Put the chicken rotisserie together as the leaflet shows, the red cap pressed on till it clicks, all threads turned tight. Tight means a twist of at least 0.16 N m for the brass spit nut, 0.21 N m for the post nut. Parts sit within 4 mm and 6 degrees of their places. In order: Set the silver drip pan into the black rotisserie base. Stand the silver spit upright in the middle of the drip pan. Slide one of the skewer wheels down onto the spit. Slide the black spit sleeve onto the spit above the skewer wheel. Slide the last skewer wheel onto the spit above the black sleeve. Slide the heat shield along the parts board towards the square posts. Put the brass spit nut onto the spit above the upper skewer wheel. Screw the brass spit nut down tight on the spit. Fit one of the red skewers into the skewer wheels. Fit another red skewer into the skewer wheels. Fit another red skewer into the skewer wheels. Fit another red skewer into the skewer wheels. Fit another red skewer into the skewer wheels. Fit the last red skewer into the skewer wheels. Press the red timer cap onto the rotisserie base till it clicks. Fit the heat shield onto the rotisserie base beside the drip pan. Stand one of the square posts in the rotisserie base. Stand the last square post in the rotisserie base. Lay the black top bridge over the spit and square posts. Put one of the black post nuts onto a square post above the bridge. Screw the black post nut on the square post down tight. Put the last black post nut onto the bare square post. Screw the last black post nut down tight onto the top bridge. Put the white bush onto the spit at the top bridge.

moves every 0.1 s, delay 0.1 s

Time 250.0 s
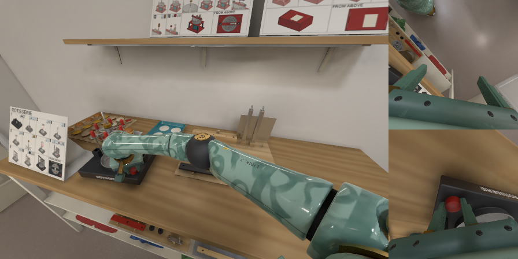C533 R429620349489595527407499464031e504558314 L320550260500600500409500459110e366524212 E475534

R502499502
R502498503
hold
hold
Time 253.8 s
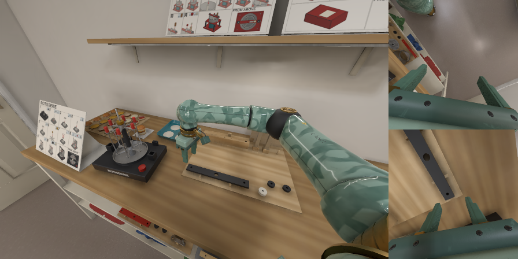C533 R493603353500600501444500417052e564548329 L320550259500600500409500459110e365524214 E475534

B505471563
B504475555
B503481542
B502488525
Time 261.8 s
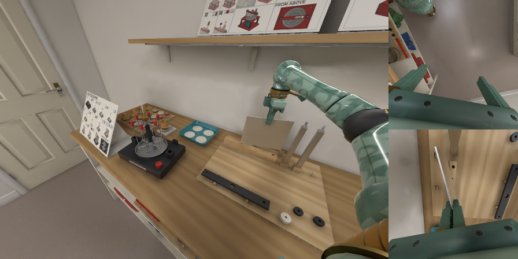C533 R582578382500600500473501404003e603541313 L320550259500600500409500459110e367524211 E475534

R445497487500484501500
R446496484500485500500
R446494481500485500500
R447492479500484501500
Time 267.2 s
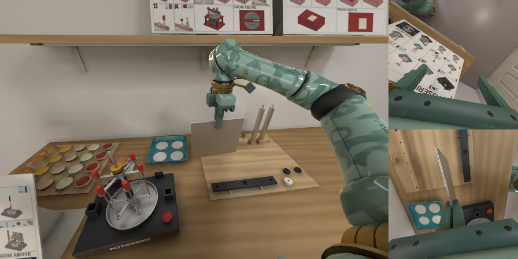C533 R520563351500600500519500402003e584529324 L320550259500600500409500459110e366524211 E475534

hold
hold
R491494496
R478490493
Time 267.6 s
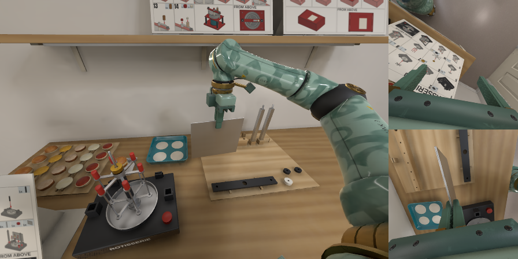C533 R520563351500600500519500402003e584529324 L320550259500600500409500459110e367524211 E475534

R464488490
R454489488
R450493487
R449498488500499500500
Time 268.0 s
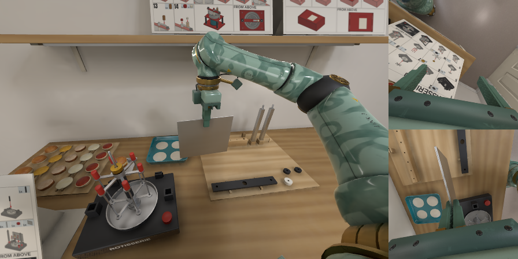C533 R506559347500600500519500402003e572524327 L320550259500600500409500459110e367524211 E475534

R448501489
R448504489
R448507489e454506500
R449509490500499501500
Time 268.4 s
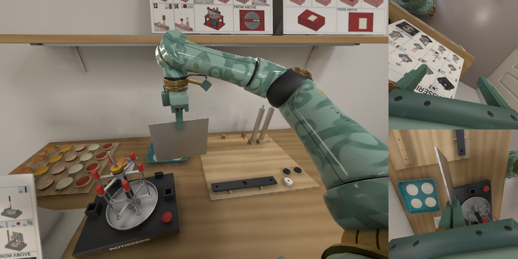C533 R483559343500600500520500402003e552522329 L320550259500600500409500459110e367524211 E475534

R449511490
R449513490
R450515490501499501500
R451517490
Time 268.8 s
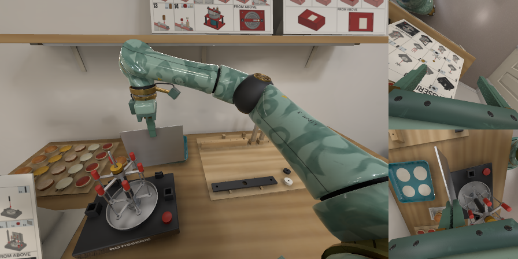C533 R461564339500600500521500402003e531525326 L320549259500600500409500459110e367524211 E475534

R456516491
R462514492
R472511495
R481508496
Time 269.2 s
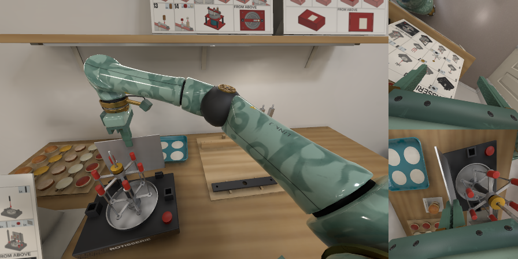C533 R442571335499600500522500402003e512530319 L320550259500600500409500459110e367524211 E475534

R491503498
hold
R501499500
hold
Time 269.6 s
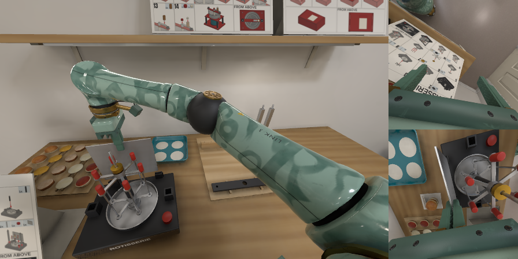C533 R436574334499600500522501402003e506531315 L320550259500600500409500459110e367524211 E475534

R501500500
R502503503497500499500
R504506506495500498500
R505507507494501498500
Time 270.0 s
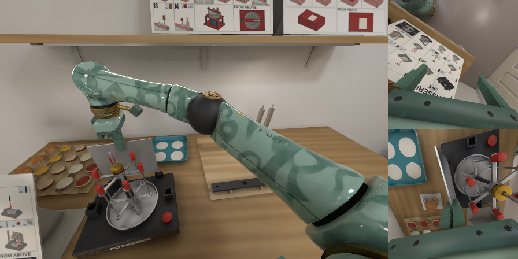C533 R437575335500600499522499402003e506532315 L320550259500600500409500459110e367524211 E475534

R504507506495501499500
R503507503
R501506501
R501503500500500500500
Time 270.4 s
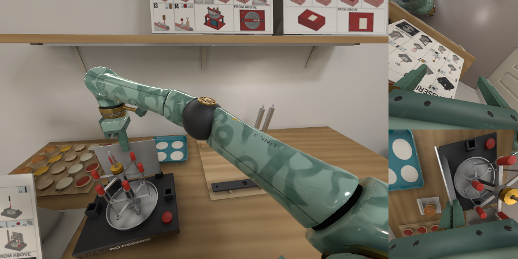C533 R438578337501600492521491403003e504534314 L320550259500600500409500459110e367524211 E475534

hold
hold
R500502501
R500501502
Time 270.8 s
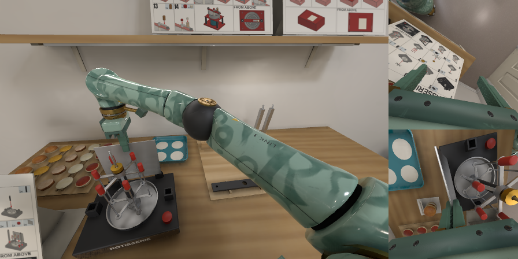C533 R438578338501600492521491403003e503534314 L320550259500600500409500459110e367524211 E475534

R500501503
R500501504
R500501505
R499501506
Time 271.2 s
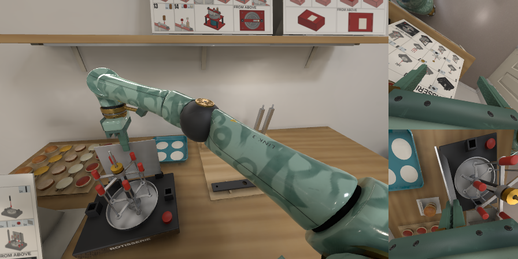C533 R438578338502600490521490403003e502534313 L320550259500600500409500459110e367524211 E475534

R499501506
R499501505
R499501502503500501500
R500501498505500502500
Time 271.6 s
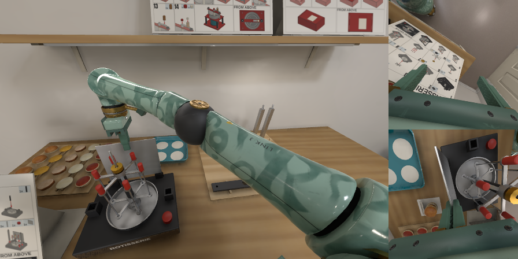C533 R438579340502599490521489403003e499534310 L320550259500600500409500459110e367524212 E475534

R501501496506500502500
R502501494506500502500
R503501493505500502500
R503502494504500502500
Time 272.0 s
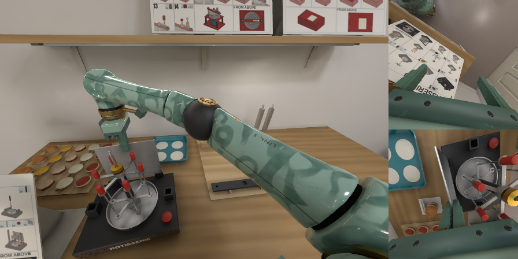C533 R438579337502600496521496402003e504534315 L320550259500600500409500459110e367524211 E475534

R502503496
hold
R501503500500500501500
R501502500
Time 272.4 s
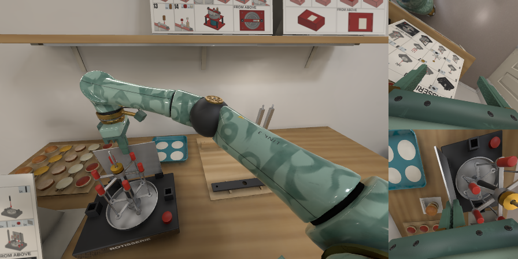C533 R439579336501600500521500402003e508534317 L320550259500600500409500459110e367524211 E475534

hold
hold
R501502500500499501500
R501502500500498501500
hold
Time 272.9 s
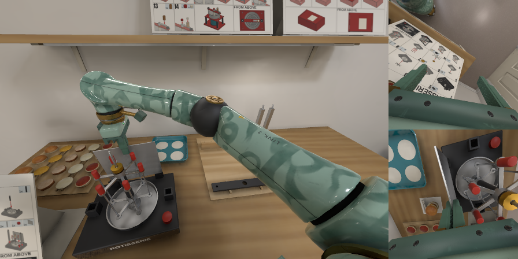C533 R439579336501600500521500402003e508534317 L320550259500600500409500459110e367524211 E475534

R501502500500497501500
hold
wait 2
R501502500499499501500
R501503500499500501500
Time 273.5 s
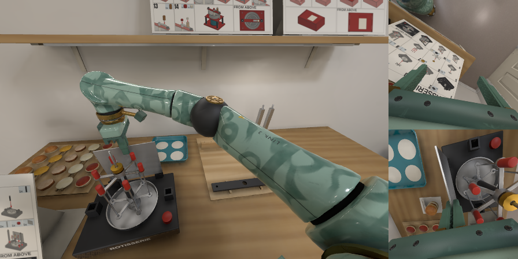C533 R439579336501600500522500403003e508534317 L320550259500600500409500459110e367524211 E475534

R501503500500501501500
R501503500500502501500
R501503500500503501500
R501503500499503501500
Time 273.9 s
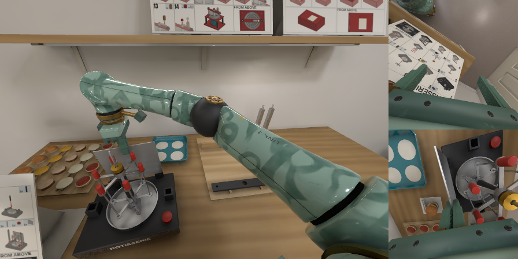C533 R439579336501600501521500402003e508534317 L320550259500600500409500459110e367524211 E475534

R501503501499503501500
hold
hold
R501503500500502501500
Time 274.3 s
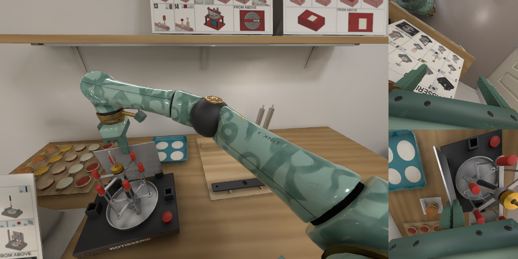C533 R439580336501600500520500402003e508534317 L320550259500600500409500459110e367524211 E475534

R501503500500501501500
R501504500500500501500
R501504501499499501500
hold
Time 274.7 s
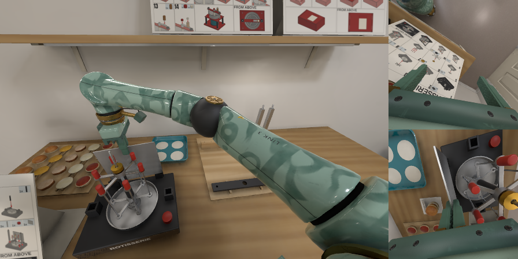C533 R438580335501600501520500402003e508535317 L320550259500600500409500459110e367524212 E475534

hold
hold
R502499500
R501494500
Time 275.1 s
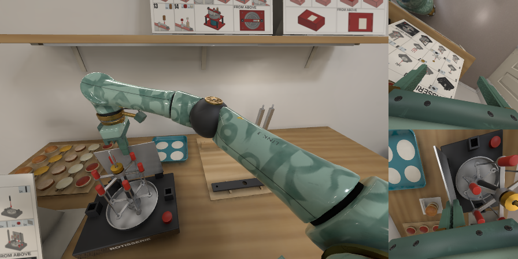C533 R438580336501600500521500402003e508535317 L320550259500600500409500459110e367524211 E475534

R501490500500500501500
R501489499
R501492497
R501496496
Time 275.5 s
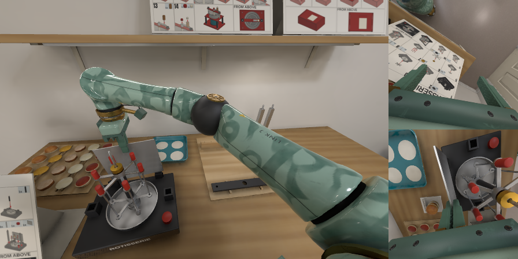C533 R439577335500600500521500402003e508533317 L320549259500600500409500459110e367524211 E475534

R501498497
hold
hold
R500500502498500500500
R499501505495500499500
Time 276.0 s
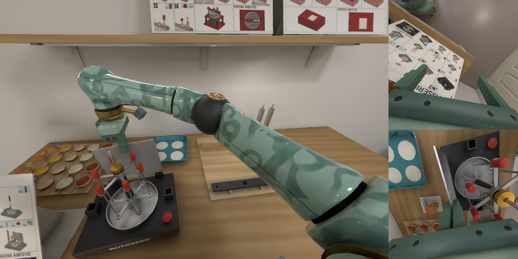C533 R439576335500600500521500402003e509533317 L320550259500600500409500459110e367524211 E475534

R499501506494500499500
R499501505496500499500
R500504502498500499500
R501506501
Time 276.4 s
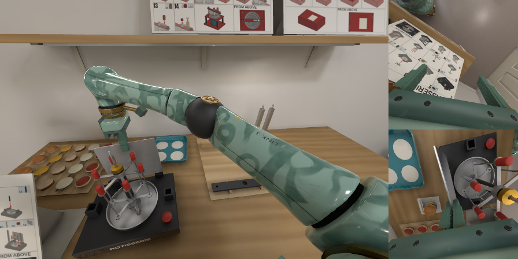C533 R438577337501600492521492403003e504534314 L320550259500600500409500459110e367524211 E475534

R501506500500500499500
hold
hold
R500502499
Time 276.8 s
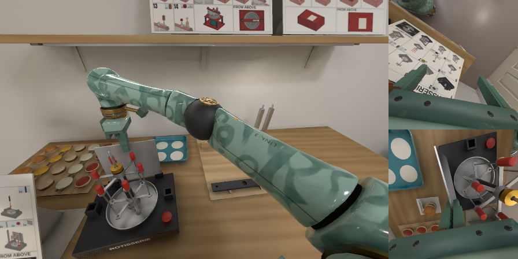C533 R438578337500600491521491403003e504535315 L320550259500600500409500459110e367524211 E475534

hold
hold
R500501500
R500501501
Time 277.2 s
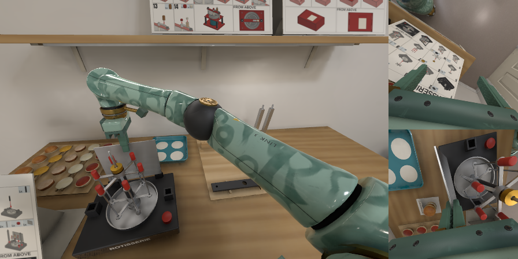C533 R438578337500600491521491403003e504535314 L320549259500600500409500459110e367524211 E475534

R500501502
R500501504
R500501505
R500501504
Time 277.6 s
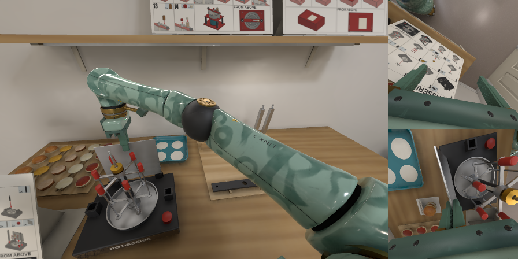C533 R438578338501600490521490403003e503534313 L320549259500600500409500459110e367524211 E475534

R500501503
R499500504
R499500505
R499500505
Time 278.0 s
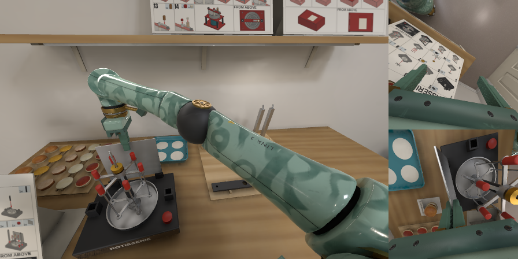C533 R438579340502599490521490403003e500534311 L320550259500600500409500459110e367524211 E475534

R500500502504501501500
R501500498506501501500
R502500495506501502500
R502500494506501502500
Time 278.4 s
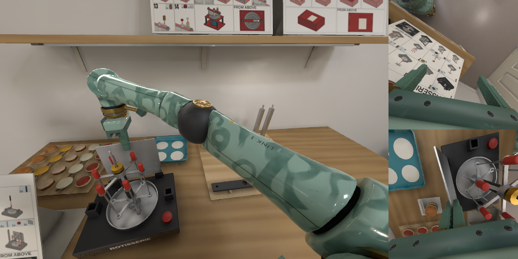C533 R438579339502600492521492403003e502535313 L320550259500600500409500459110e367524211 E475534

R502501493505500501500
R503501493504500501500
R502502495
R502503498501501501500
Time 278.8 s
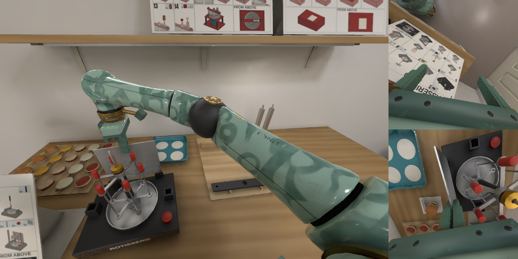C533 R438579336500600499522499402003e508534317 L320550259500600500409500459110e367524211 E475534

hold
hold
hold
R501503500499500500500
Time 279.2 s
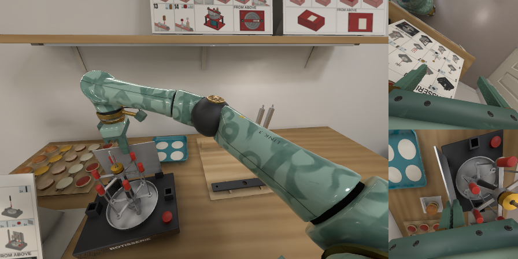C533 R439579336500600501521501402003e508534318 L320550259500600500409500459110e367524212 E475534

R501503500499499500500
R501504500500498500500
R501504500500497501500
hold
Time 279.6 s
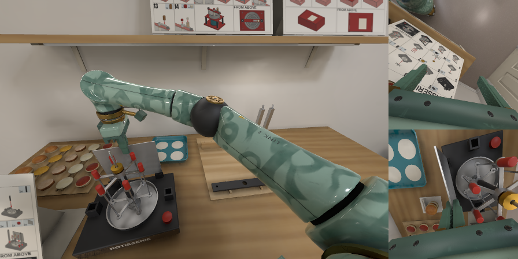C533 R438579336500600500522500402003e508534317 L320550259500600500409500459110e367524211 E475534

hold
R502504500499499501500
R502504500500500501500
R501504500500501500500
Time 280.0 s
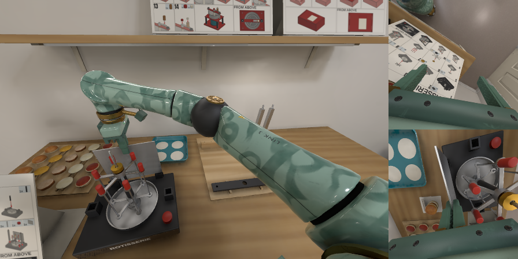C533 R439579336500600500523500403003e508535318 L320550259500600500409500459110e367524211 E475534

R501504500499502500500
R501504500499502501500
R502504500499503501500
hold
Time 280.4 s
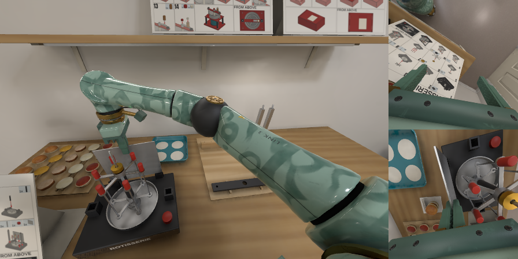C533 R438579336500600500521500402003e508534317 L320550259500600500409500459110e367524211 E475534

R501504500500503501500
R501503500500503501500
hold
R501503500500502501500
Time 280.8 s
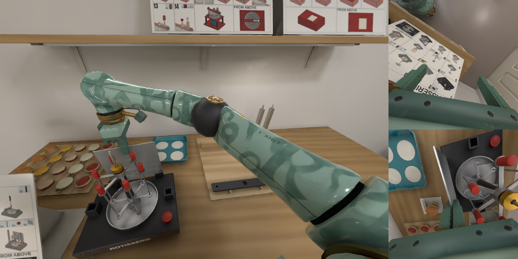C533 R439579336500600500520500402003e508535318 L320550259500600500409500459110e367524212 E475534

R501503501499500501500
R501504501
R501504500500499501500
hold
hold
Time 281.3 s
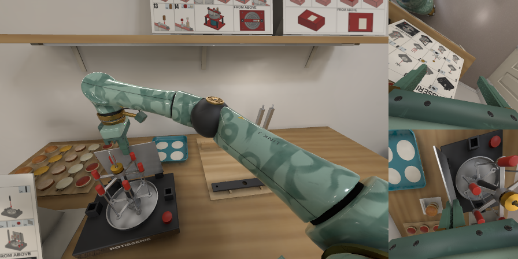C533 R439580336501600500520500402003e508535318 L320550259500600500409500459110e367524211 E475534

hold
R501498500
R501493500
R500489500
R500489499500500500500
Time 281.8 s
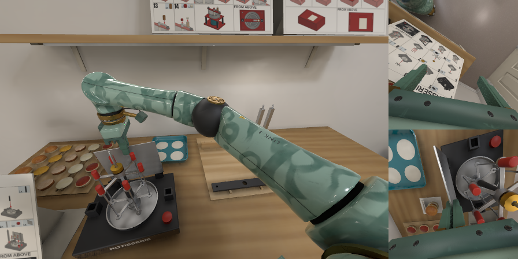C533 R439579335500600500521500402003e509535318 L320550259500600500409500459110e367524211 E475534

R501493496
R502496495
R502498497
hold
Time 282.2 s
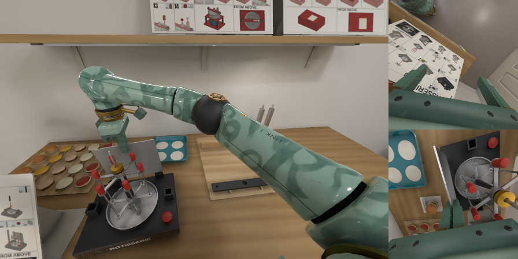C533 R439577335500600500521500402003e509533318 L320550259500600500409500459110e367523211 E475534

R500499499
hold
hold
R500500503497500499500
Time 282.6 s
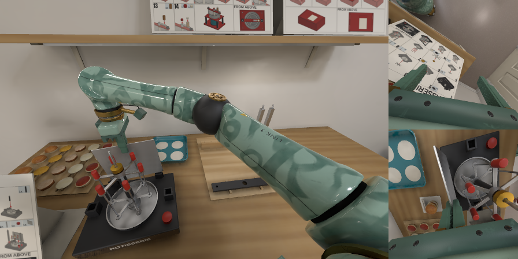C533 R439577334500600500521500402003e509533318 L320550259500600500409500459110e367524211 E475534

R499500507495500499500
R498501508495500499500
R499501507496500499500
R500504503497500499500
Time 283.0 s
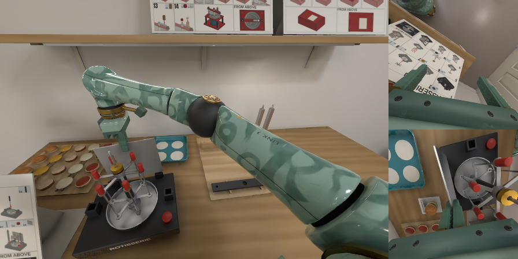C533 R438577337501600494521494402003e505534315 L320550259500600500409500459110e367524211 E475534

R500506500
hold
R501504500
hold
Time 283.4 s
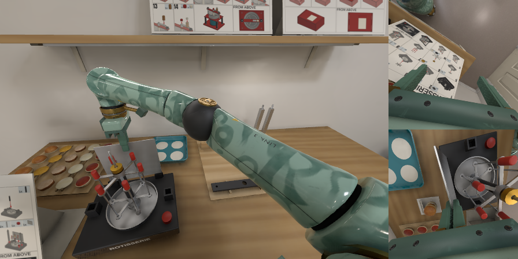C533 R438578338500600491521491403003e503534314 L320549259500600500409500459110e366524211 E475534

hold
R500502500
R500501501
R500501503
